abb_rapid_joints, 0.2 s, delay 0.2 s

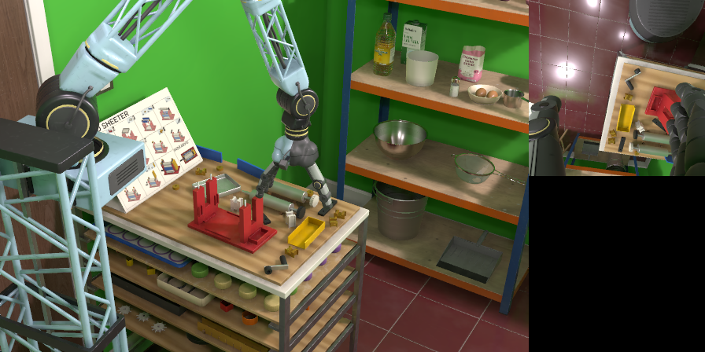R joints 50 39 6 120 -10 21 -127, 447 -394 312, 0 0 -100, 0 100 0, 152, tips 0 -92 176, 30 90 178, 0 90 178, -30 90 178. Torso joints 884. Base. Camera -1081 -1030 1347, 78 37 -51, 43 -90 0
MoveAbsJ [50.3,39.2,5.7,120.1,-9.5,21.1,-127.0], vmax, fine, tool0;
g_MoveTo 152.3;
Set_thumb [0.0,-92.4,176.0];
Set_index [30.3,90.1,178.2];
Set_middle [0.0,90.1,178.2];
Set_ring [-30.3,90.1,178.2];
Set_torso [884.1];
Set_base [0.0,0.0,0.0];

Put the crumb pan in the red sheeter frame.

MoveAbsJ [50.4,38.9,5.6,120.4,-9.6,21.0,-127.0], vmax, fine, tool0;
Set_thumb [0.0,-92.3,176.1];
Set_base [79.9,6.1,9.1];
